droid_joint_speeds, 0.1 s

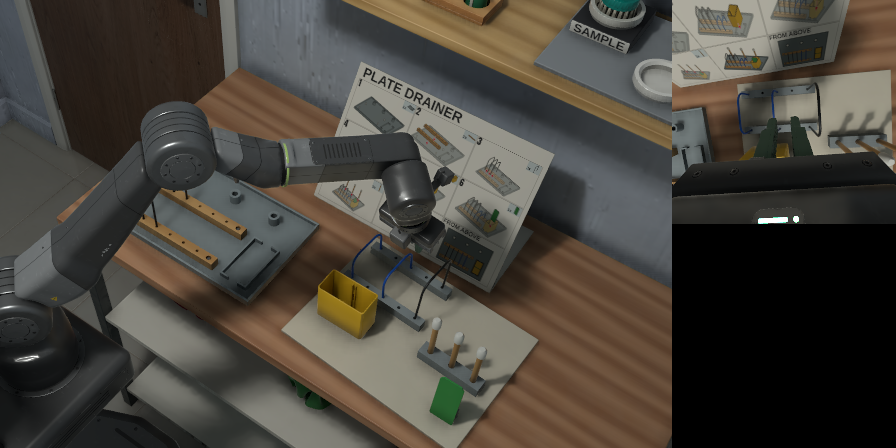R joints 42 51 46 15 70 -41, 580 -476 197, 33 4 -94, -7 -100 -6, 17. Torso joints 482. Base. Camera -339 -870 1429, 54 33 -77, 56 -83 4

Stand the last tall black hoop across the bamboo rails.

[0.14, 0.39, -0.64, 0.04, 0.27, -0.04, 0.85, 0.001, 0.000, 0.000, 0.00]
